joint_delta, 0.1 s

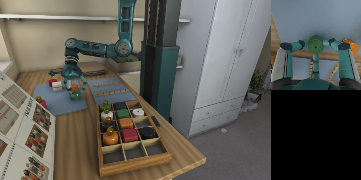R joints 26 -4 101 40 -96 93, 356 -55 807, 1 0 -100, -40 -91 0, 48, tips 0 -32 152, 28 16 152, -28 16 152. Torso joints 749. Base. Camera 382 768 1179, -39 -82 -42, -91 42 3

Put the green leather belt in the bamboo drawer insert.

R500500502500499501484t500509497i488492495m512493496 B500500500
